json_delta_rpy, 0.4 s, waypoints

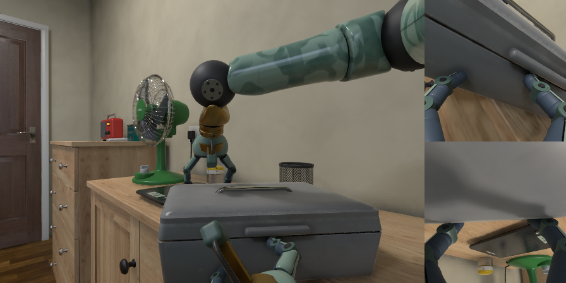R 421 -316 879, 36 -24 -90, 56 83 0, 50, tips 0 -31 97, 0 30 97. L 261 -238 837, 73 -68 -7, -56 -66 49, 44, tips 0 28 97, 0 -27 97. Head -40 0. Camera 107 -60 956, 76 -64 -1, -64 -76 0

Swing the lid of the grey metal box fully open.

{"right": {"position": {"x": -6.2, "y": 3.6, "z": -5.1}, "rotation": {"roll": 0.1, "pitch": 0.4, "yaw": 0.0}, "grip": 0.55, "thumb": {"thumb_x": 0.0, "thumb_y": 0.1, "thumb_z": 0.2}, "index": {"index_x": 0.0, "index_y": -3.3, "index_z": 0.4}}, "left": {"position": {"x": 5.2, "y": -3.2, "z": 0.2}, "rotation": {"roll": -0.5, "pitch": 0.7, "yaw": -0.3}, "thumb": {"thumb_x": 0.0, "thumb_y": -0.1, "thumb_z": 0.0}, "index": {"index_x": 0.0, "index_y": -0.1, "index_z": 0.4}}}
